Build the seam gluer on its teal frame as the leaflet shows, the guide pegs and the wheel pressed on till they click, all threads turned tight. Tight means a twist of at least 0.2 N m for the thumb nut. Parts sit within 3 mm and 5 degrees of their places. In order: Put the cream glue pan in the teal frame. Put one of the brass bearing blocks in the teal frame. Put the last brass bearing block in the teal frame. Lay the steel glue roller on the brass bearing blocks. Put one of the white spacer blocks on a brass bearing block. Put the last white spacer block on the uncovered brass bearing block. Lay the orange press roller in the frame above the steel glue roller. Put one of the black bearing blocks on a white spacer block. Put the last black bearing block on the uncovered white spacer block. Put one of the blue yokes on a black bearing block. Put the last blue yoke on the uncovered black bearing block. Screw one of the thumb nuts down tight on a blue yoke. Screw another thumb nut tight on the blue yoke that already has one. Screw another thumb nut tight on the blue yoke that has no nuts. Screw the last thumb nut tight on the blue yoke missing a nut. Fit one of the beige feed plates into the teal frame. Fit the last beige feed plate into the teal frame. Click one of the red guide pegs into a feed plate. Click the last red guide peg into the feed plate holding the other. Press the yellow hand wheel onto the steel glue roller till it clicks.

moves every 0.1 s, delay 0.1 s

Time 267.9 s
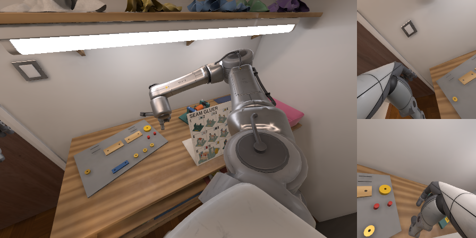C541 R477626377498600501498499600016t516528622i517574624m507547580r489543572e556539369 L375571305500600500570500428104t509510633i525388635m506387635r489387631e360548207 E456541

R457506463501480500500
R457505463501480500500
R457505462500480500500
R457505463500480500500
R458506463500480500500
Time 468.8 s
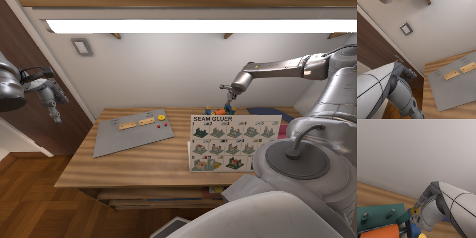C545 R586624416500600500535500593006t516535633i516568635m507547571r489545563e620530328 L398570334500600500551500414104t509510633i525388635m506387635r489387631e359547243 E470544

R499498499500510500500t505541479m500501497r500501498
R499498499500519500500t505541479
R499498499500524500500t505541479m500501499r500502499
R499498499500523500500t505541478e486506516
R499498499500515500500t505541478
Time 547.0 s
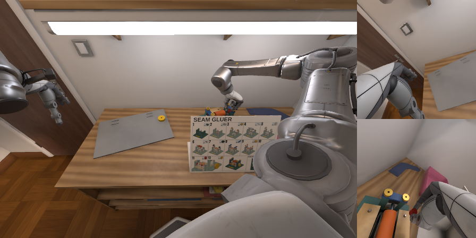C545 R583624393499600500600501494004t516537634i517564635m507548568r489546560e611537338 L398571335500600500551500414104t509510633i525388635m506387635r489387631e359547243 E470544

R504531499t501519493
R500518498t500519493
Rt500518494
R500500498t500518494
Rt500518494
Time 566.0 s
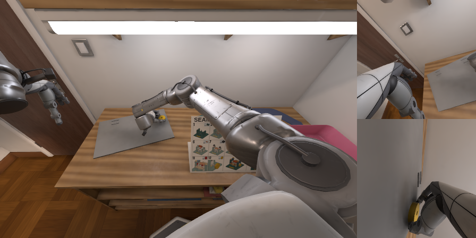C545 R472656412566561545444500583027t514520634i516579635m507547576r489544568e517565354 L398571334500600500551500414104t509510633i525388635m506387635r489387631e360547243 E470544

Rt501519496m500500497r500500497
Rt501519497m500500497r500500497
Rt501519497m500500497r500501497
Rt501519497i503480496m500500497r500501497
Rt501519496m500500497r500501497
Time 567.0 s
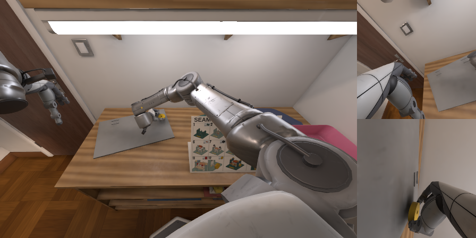C545 R472650411564563544444499583024t515526633i516583635m507548569r489546561e521558356 L398571334500600500550500414104t509510633i525388635m506387635r489387631e360547243 E470544

R507476494494507515500t505545479i511437468m500500499
R509483494493508517500t504542480
R509486494493508517500t503541479e532493507
R508487494493508517500t503541480
R508487494493507517500t503541480
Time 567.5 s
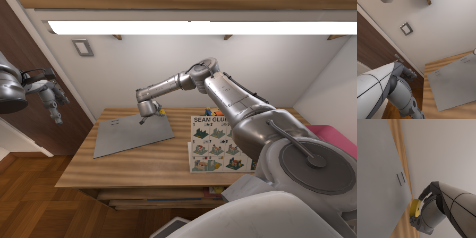C545 R474641409550581530455495589021t516532632i515589634m507549568r489546561e533551360 L398571334500600500550500414104t509510633i525388635m506387635r489387631e360547243 E470544

R508486494493507517500t503541480
R509486494493508517500t503541480
R509486494493508517500t503541480
R509487494493508518500t502541480
R509487493493508518500t502541480
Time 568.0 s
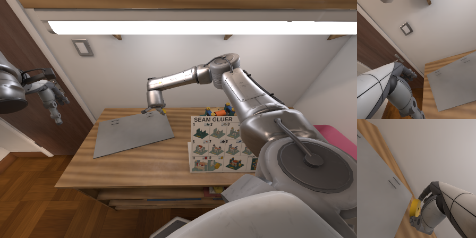C545 R477634405523596513471495595021t516531632i515589634m507549568r489546561e553547361 L398571334500600500550500414104t509510633i525388635m506387635r489387631e360547243 E470544

R509487493493507517500t502541480
R509487493494507517500t502541480
R509488493494507517500t502541480i511433468
R509488493493508518500t501541480
R509488493493508518500t502541480
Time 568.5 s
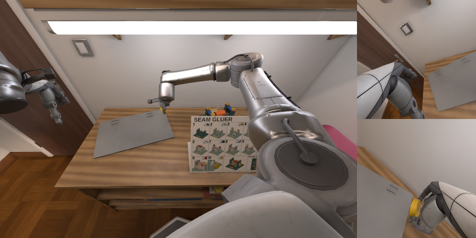C545 R480629401496600501483498599021t516531632i515589634m507549568r489546561e567546360 L398571334500600500550500414104t509510633i525388635m506387635r489387631e360547243 E470544

R510489493493507517500t501541480
R509489493493507517500t501541480
R509488493493507517500t501541480
R509489492493508517500t501541480
R508489492493508518500t501541480
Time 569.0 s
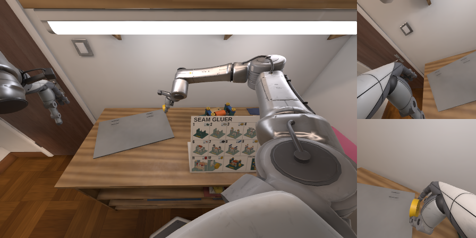C545 R484622398462592491497509600021t516531632i516589634m507549568r489546561e586546354 L398571334500600500550500414104t509510633i525388635m506387635r489387631e359547243 E470544

R508489492493507518500t501541480
R508490492494507517500t501541480
R508490491494507517500t501541480
R508490491493507517500t501541480
R508490492493507517500t500541480
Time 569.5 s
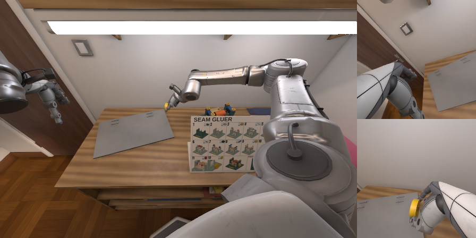C545 R487617394434574488506521598021t516531632i516589634m507549568r489546561e598547348 L398571334500600500550500414104t509510633i525388635m506387635r489387631e359547243 E470544

R506492493495506514500t500541480
R504494494497504510500t500541480
R502496496498502506500t500541480
Rt500541480
Rt500541480
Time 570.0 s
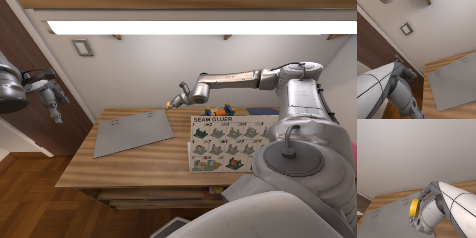C545 R488613392421560489509529595021t516531632i516589634m507549568r489546561e603548345 L398571334500600500551500414104t509510633i525388635m506387635r489387631e359547243 E470544

Rt500541480
Rt500541480
Rt500541480
Rt499541480i509433468
R499498498t499541480
Rt500541480
R499499498t499541480
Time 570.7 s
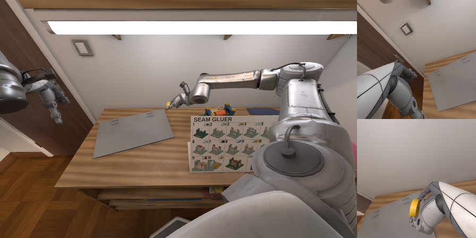C545 R488613392421560489509530595021t516531632i517589634m507549568r489546561e603548345 L398571334500600500551500414104t509510633i525388635m506387635r489387631e359547243 E470544

Rt499541480
Rt499541480
Rt499541480
R502500502501501500500t499541480
R508503512504501500500t499541480e498498501
R517507525508501500500t499541480e499497501
R531511539512501500500t499541480e503498498
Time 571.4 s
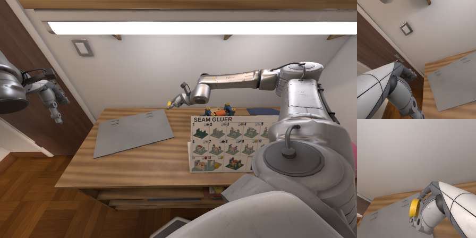C545 R490615395420560491510526596021t516531632i517589634m507549568r489546561e603548345 L398572334500600500551500414104t509510633i525388635m506387635r489387631e359547243 E470544

R544513546514500500500t499541480e509504494
R553510546516499500500t499541480e515510490
R557506541516499500500t499541480e513505490
R552501531514499501500t499541480
R543497523512499501500t499541480
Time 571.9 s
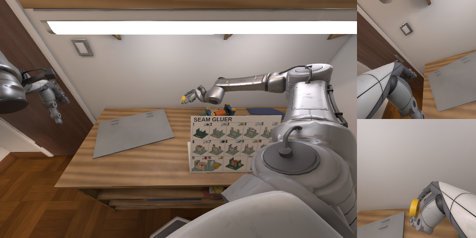C545 R514620418420560506508501600021t516531632i517589634m507549568r489546561e609548341 L398571334500600500551500414104t509510633i525388635m506387635r489387631e359547243 E470544

R543496520511499500500t499541480e498484500
R555494520513498500500t499541480e497482501
R568489519516496501500t499541480e500486499
R572486513516494501500t499540480e502492498
R567485506514493502500t499540481e503498497
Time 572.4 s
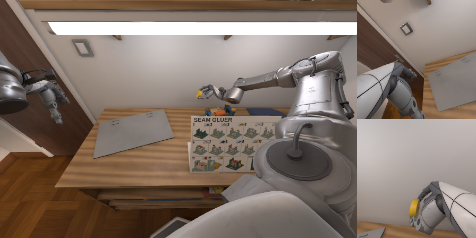C545 R543617429419557515503478597021t516531632i517589634m507549568r489546561e610540340 L398572334500600500551500414104t509510633i525388635m506387635r489387631e359547243 E470544

R557483500512494502500t499541481e503499497
R547484496510495501500t499541481e503501498
R536485495508495501500t498541480e500501500
R526489495505496501500t499541480e500504501
R515493496503498501500t498541480e499504502
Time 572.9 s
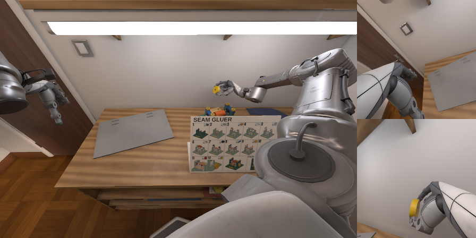C545 R570609430416552516493460591021t516531632i517588634m507549568r489546561e612538337 L397572334500600500551500414104t509510633i525388635m506387635r489387631e359547243 E470544

R506497497t498541480
Rt498541480
Rt498541480
Rt498541480
R500498499t498541480
R505499497499499499500t498541480
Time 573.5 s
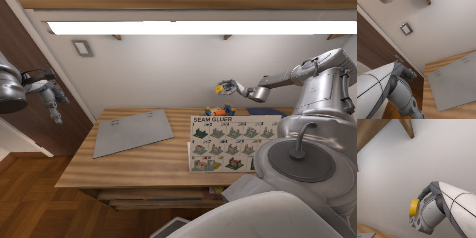C545 R572608429416551517493459591021t516531632i517588634m507549568r489546561e613538337 L398571334500600500551500414104t509510633i525388635m506387635r489387631e359547243 E470544

R512501495498498497500t498541480
R524503491497497494500t498541480
R535505488496496491500t498541480
R542507485494496489500t498541480
R545509484493495488500t498541480
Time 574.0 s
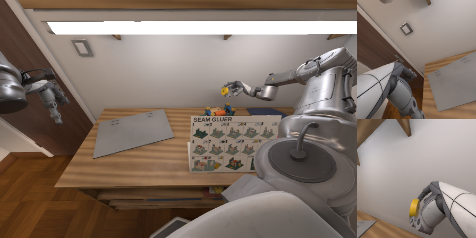C545 R586612425422562508483466593021t516531632i517588634m507549568r489546561e614537336 L398571334500600500550500414104t509510633i525388635m506387635r489387631e359547243 E470544

R543514483493495488500t498541480
R538520483494495488500t498541480
R530528484494496490500t498541480
R522533485495496491500t498541480
R512538486496497493500t498541480
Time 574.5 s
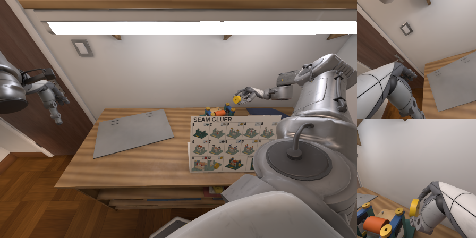C545 R604623417433574496472480594021t516531632i517588634m507549568r489546561e613541337 L397571334500600500551500414104t509510633i525388635m506387635r489387631e359547243 E470544

R503539488498498495500t498541480
R495538490499499497500t498541480
R490536492t498541480
R490529494500500499500t498541480
R492521495t498541480
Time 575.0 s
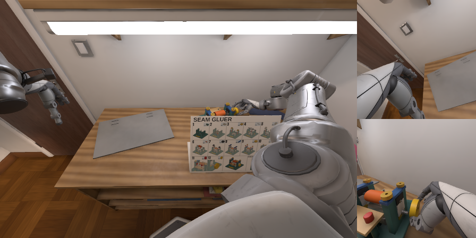C545 R604643412438578492468485594021t516531632i517588634m507549568r489546561e610554339 L397571334500600500551500414104t509510633i525388635m506387635r489387631e359547243 E470544

R495510497t497541480
Rt497541480
Rt497541480
R499498498t497541480
Rt497541480
Rt497541480
Rt497541480
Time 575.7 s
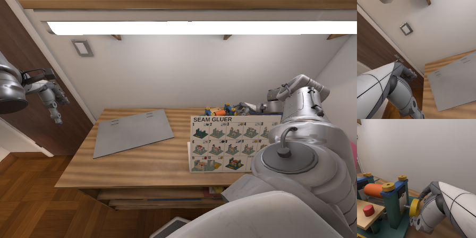C545 R602648412439579492468485594021t516531632i517588634m507549568r489546561e609558340 L397571334500600500551500414104t509510633i525388635m506387635r489387631e359547243 E470544

Rt497541480
Rt497541480
Rt497541480
R499499498t497541480
R498499497500500499500t497541480
R497499497t497541480
R497498497t497541480
R496498497t497541480
R496498498t497541480
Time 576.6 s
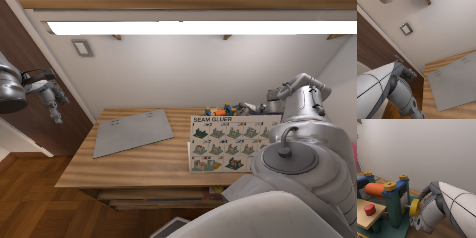C545 R601648411439579492468485594021t516531632i517588634m507549568r489546561e610556340 L397571334500600500551500414104t509510633i525388635m506387635r489387631e359547243 E470544

R495498498t497541480
R494499497t497541480
R495499497t496541480
R497499497t496541480
Rt496541480
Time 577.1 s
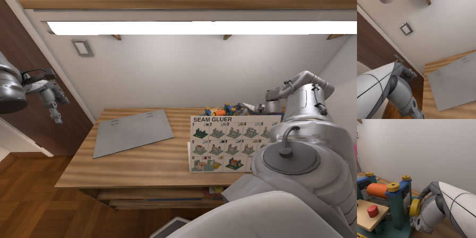C545 R599648410439579492468485594021t516531632i517588634m507549568r489546561e610554340 L397571334500600500551500414104t509510633i525388635m506387635r489387631e359547243 E470544

Rt496540480
Rt496540480
R498499498t496540480
R496499498t496540480
R493499497t496540481i507433468e496496502
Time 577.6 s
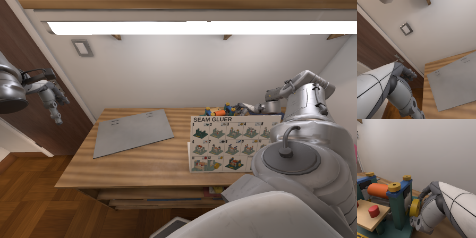C545 R598648410439579492468485594021t516531632i517588634m507549568r489546561e610554340 L397571334500600500551500414104t509510633i525388635m506387635r489387631e359547243 E470544

R491499496t496540481e496496503
R491499496t496540481
R490499496500500500500t496540481
R489499495t496540481
Rt496540481
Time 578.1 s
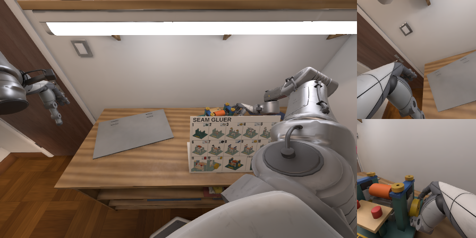C545 R596648409440580493469485594021t516532632i518589633m507549568r489546561e609551339 L397572334500600500550500414104t509510633i525388635m506387635r489387631e358548242 E470544

R490499496t505544476i508436472
Rt505544476
Rt506544477
Rt505543477i510435473
R492499499t505543477
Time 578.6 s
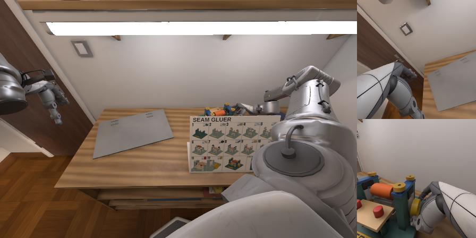C545 R596648409440580492468485594020t516533632i516590633m507549568r489546561e610550339 L397572334500600500551500414104t509510633i525388635m506387635r489387631e358548242 E470544

R496499500t505543477
R500500501t505543477
R503499502t506543477
R505499502t505543477
R505499502t505543477
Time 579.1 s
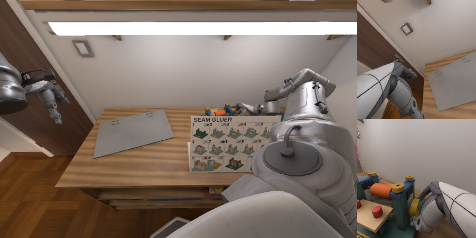C545 R598648410440579491467485593020t516533632i516590633m507549568r489546561e610553341 L397572335500600500551500414104t509510633i525388635m506387635r489387631e359548243 E470544

Rt505543477
Rt506543477
Rt506543477
R500499499500500500500t506543477
Rt506543477
Rt506543477
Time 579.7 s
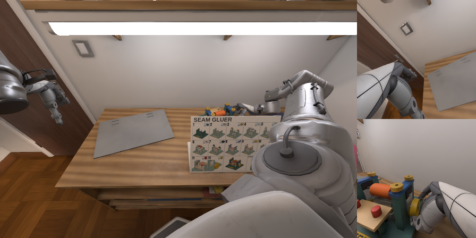C545 R598648410439579491467485593020t516533632i516590633m507549568r489546561e610554341 L398572335500600500551500414104t509510633i525388635m506387635r489387631e359548243 E470544

Rt505543477
Rt503532486i506450486
Rt501510497i501485499
Rt500499500i500501500
hold
Ri500501500
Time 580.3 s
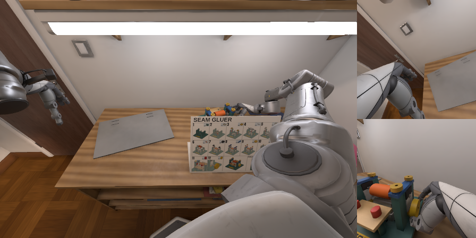C545 R598648410439579491467485593023t515530632i516591634m507549568r489546561e610554340 L398572335500600500551500414104t509510633i525388635m506387635r489387631e359548243 E470544

Rt500500499i500501500
Rt500498500i500503500
Rt499491501i500505501m500499504r500499503
Rt498486502i500503501m500498507r500499506
Rt498487501i500500501m500498508r500499506
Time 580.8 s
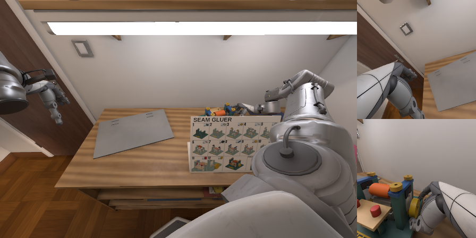C545 R598648410439579491467485593034t514522633i516597634m507547571r489545564e610554340 L397572334500600500551500414104t509510633i525388635m506387635r489387631e359548243 E470544

Rt499492501i500497501m500500507r500499506
Ri500497501m499501505r500498505
Ri500497500
Ri500497500m500500502
Ri500497500r500500501
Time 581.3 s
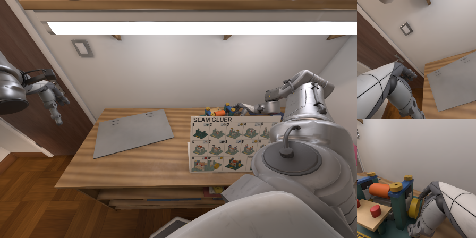C545 R598648410439579491467485593040t513514634i516593635m506547579r489543571e610554340 L397572334500600500551500414104t509510633i525388635m506387635r489387631e359548243 E470544

hold
Ri500497500
R499498498
R498498498501501499500
Ri500498500
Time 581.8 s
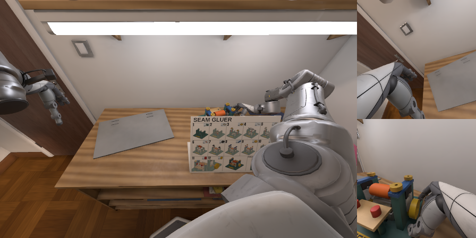C545 R598648410440579492468485594038t513514634i516591635m507547580r489543571e610553340 L397572334500600500551500414104t509510633i525388635m506387635r489387631e359548243 E470544

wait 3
Ri500498500
hold
Rt499496500i500501500
R501496501t499493500i500506501
R502491505t498492500i500509500
R508484505i500506500
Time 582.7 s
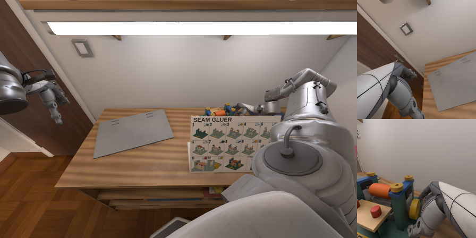C545 R598648410440580492468485594043t512511634i516593636m507547580r489543571e610553340 L397572334500600500551500414104t509510633i525388635m506387635r489387631e359548243 E470544

R516476503i500501500
R525470496i500498500
R531467489i500497500
R534466484
R535465483
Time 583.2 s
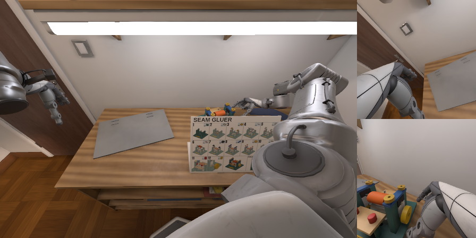C545 R608636410440580492468485594050t511506634i516597636m507547580r489543571e613547337 L398572334500600500551500414104t509510633i525388635m506387635r489387631e359548243 E470544

R531470485
R522478489
R512488493
R504494496
hold
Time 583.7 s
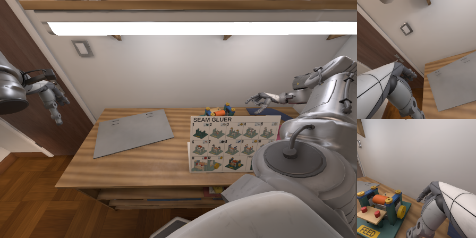C545 R621623404440580492468485594049t511506634i516596636m507547580r489543571e619541332 L397572335500600500551500414104t509510633i525388635m506387635r489387631e359548243 E470544

hold
hold
hold
hold
hold
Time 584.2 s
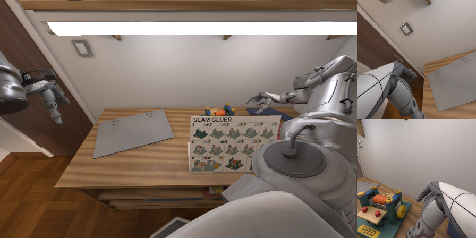C545 R621623404440580492468485594049t511506634i516596636m507547580r489543571e619541331 L397572334500600500551500414104t509510633i525388635m506387635r489387631e359548243 E470544

R500498499
hold
hold
hold
hold
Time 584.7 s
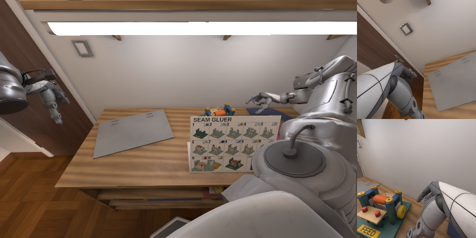C545 R622623404440580492468485594049t511506634i516596636m507547580r489543571e619541332 L397572334500600500551500414104t509510633i525388635m506387635r489387631e359548243 E470544

done
